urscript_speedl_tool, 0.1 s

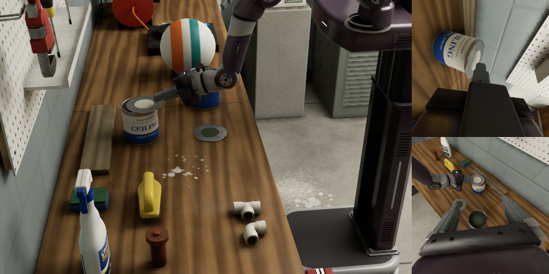R 4 564 1775, -57 57 -59, -80 -23 55, 94. L -159 782 1516, -93 35 12, -35 -94 4, 0. Camera 1795, -1 52 85, 100 2 0

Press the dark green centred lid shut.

speedl(in_tool([0.000, 0.000, 0.000, 0.00, 0.00, 0.00]), a=5) # right
rq_move(0) # right
speedl(in_tool([-0.006, 0.029, 0.068, 0.65, 0.18, -0.02]), a=5) # left
rq_move(255) # left
